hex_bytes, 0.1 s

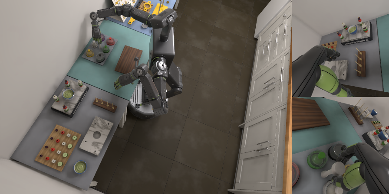R -253 1468 1218, 1 100 0, 23 0 -97, 36, tips 15 21 124, 24 72 125, 6 72 125, -10 40 66, -22 39 59. L -3 1207 638, 0 100 1, 98 0 18, 96, tips 15 12 123, 21 -106 124, 4 -106 125, -13 -107 122, -28 -104 102. Base. Camera 1593, 11 91 41, 99 -12 0

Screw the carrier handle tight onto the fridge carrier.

80380E7F87FF803863B85800800800800800800800800800800800800800800800800800800800800800000800800800800800800800800800800800800800800800800800800
